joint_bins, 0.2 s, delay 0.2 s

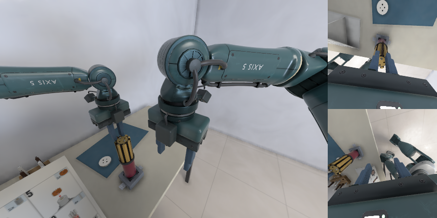R joints 117 29 -83 122 -59 94 141, 287 -63 304, 0 1 -100, -71 -70 -1, 64. L joints 118 31 -106 99 -67 86 -71, 445 109 250, 0 0 -100, 70 -71 0, 18. Torso joints 316. Base. Head -9 29. Camera 119 -14 530, 86 -13 -49, -15 -99 0

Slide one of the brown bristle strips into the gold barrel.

128 127 128 128 128 128 128 147 131 141 129 132 128 134 122 55 128 128 128 128 128 128
